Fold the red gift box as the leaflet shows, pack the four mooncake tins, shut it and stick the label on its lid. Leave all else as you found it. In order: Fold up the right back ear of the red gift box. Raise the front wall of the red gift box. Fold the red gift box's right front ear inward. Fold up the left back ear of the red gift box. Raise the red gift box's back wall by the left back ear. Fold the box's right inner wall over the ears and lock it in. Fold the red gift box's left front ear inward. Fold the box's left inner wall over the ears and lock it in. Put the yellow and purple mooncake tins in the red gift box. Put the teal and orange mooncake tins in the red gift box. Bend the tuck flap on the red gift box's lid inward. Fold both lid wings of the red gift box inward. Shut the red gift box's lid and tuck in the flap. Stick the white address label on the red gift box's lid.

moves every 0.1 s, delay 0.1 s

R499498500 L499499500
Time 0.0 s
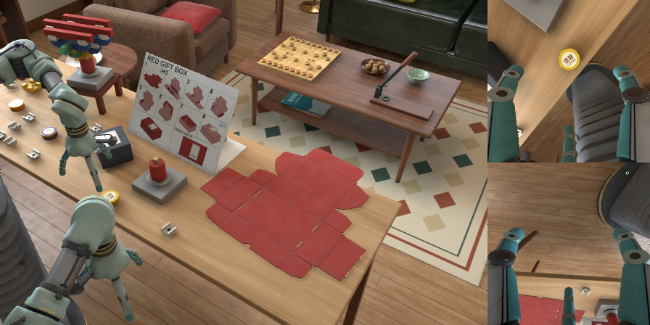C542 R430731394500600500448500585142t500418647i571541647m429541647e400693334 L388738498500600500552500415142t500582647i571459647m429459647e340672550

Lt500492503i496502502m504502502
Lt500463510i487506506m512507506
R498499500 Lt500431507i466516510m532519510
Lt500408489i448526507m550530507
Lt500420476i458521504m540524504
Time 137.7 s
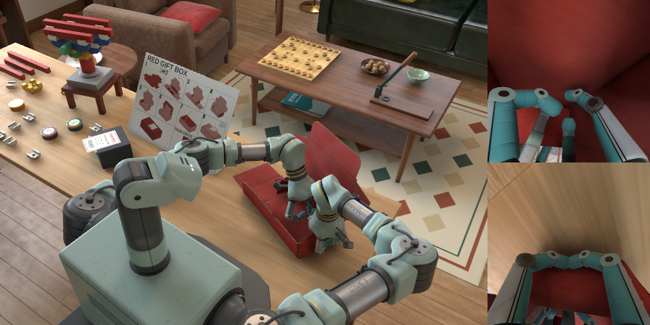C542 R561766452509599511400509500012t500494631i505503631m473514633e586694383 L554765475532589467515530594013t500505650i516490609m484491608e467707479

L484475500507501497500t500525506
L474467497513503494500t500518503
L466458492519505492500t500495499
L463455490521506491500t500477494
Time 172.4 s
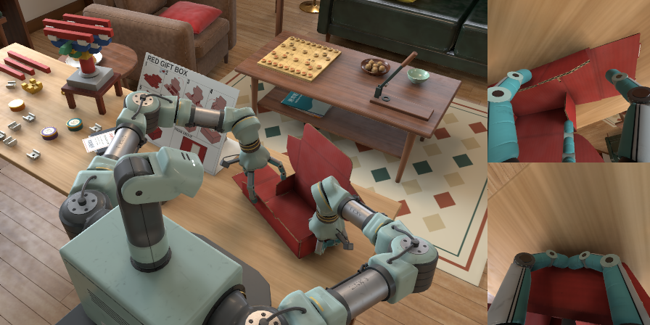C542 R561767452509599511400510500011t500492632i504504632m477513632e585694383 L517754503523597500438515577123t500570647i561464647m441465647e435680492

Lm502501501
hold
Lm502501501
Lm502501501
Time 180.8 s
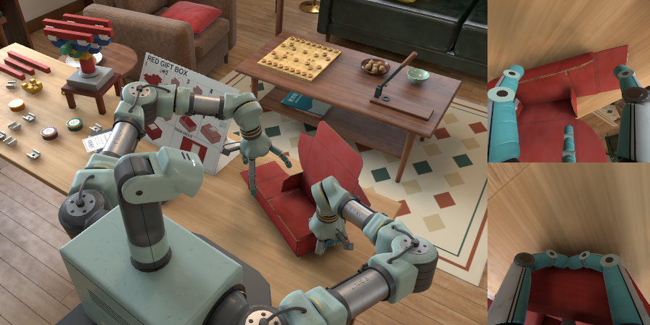C542 R562767452509599511400510500011t500492632i504504632m477513632e585694383 L517742502522597500438514577142t500582647i571459647m429459647e435673492

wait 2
Lt500503499i502499499m498499499
Lt500511494i509495495m491495495
Lt500520487i518490488m482490488
Lt500524482i521488484m479488484
Lt500519485i517490486m483490486
Lt500509492
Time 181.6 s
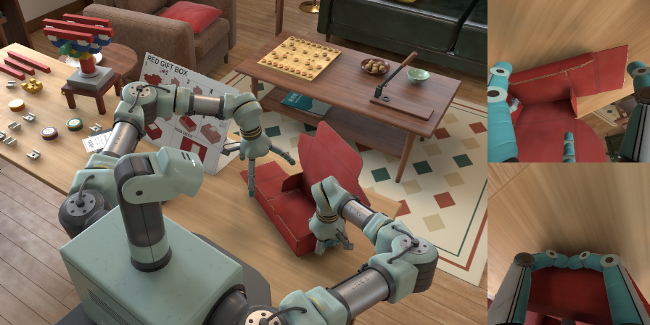C542 R562767452509599511400510500011t500492632i504504632m477513632e585694383 L517742502522597500438514577142t500604632i589449635m411449635e435673492

hold
hold
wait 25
L501501500t500495504i495503504m505503504
L502502502t500488509i488507508m511507508
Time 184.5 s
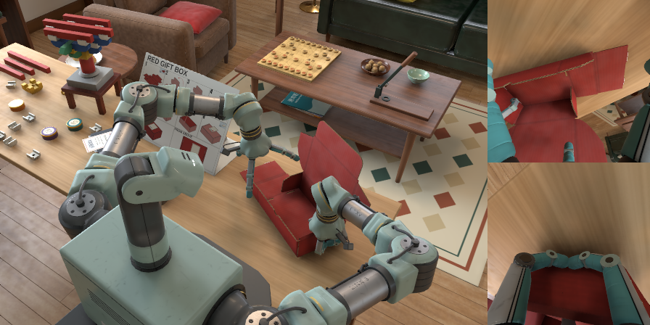C542 R562767452509599511400510500011t500492632i504504632m477513632e585694383 L517742502522597500438514577142t500609627i595445629m405445629e435673492

L503504503t500489509
L503504503499500500500t500487510i490506507m510506507
L504505503t500491507m509505506
L504505503t500496503m505503504
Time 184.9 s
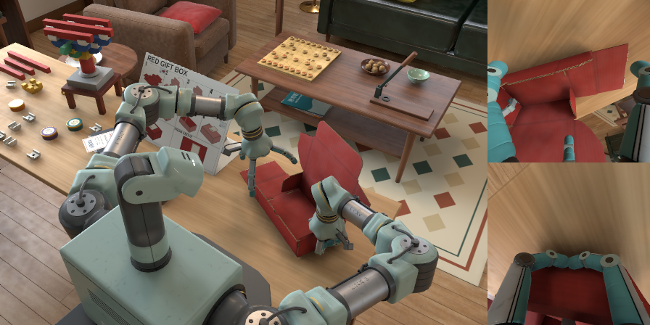C542 R562767452509599511400510500011t500492632i504504632m477513632e585694383 L518743503522597499438515577142t500595639i583452637m416452637e437674492

L504505502t500497502i497502503m504502503
L503504503i497502503m502501502
L503504503t500497501i496502502m504502502
L503504503t500488505i485508507m515509507
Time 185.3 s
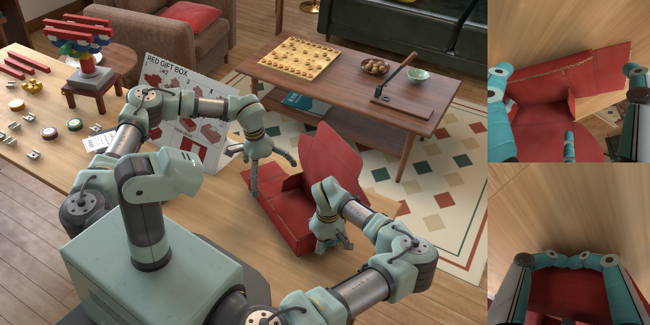C542 R562767452509599511400510500011t500492632i504504632m477513632e585694383 L520746504522597499438515577142t500591641i580454641m421455641e438676491

L503504503499500499500t500497501i494503503m505503502
L503504502t500492503i488507505m511506505
L503504503t500507497i507496497m492495496
L503504502500500500500
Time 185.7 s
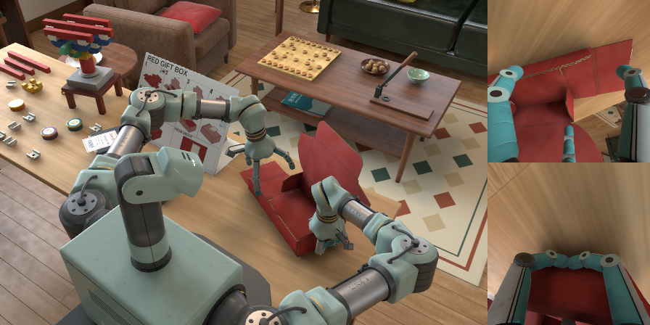C542 R562767452509599511400510500011t500492632i504504632m477513632e585694383 L521748506523597498438516577142t500583644i569460646m431460646e440678491

L502503502m491495496
hold
hold
hold
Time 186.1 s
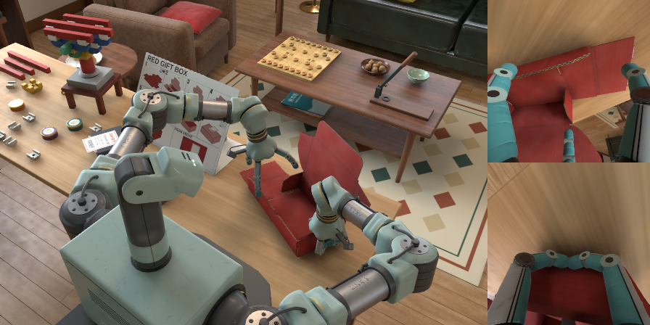C542 R562767452509599511400510500011t500492632i504504632m477513632e585694383 L522749507523597498438516577142t500591641i578455642m422455642e441678491

hold
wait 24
L501507498
L502514499
L503517499
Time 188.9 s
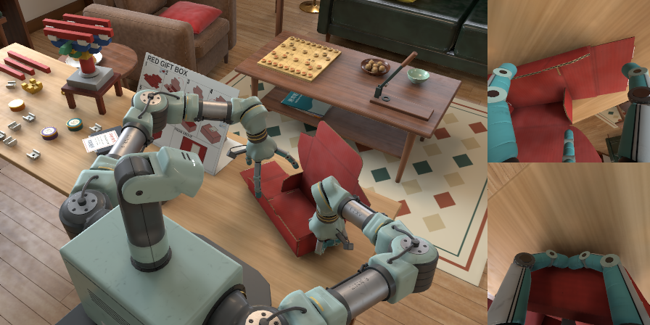C542 R562767452509599511400510500011t500492632i504504632m477513632e585694383 L522751506523597498438516577142t500591641i578455642m422455642e441680491

L502514499
L501510499
L500509499
hold
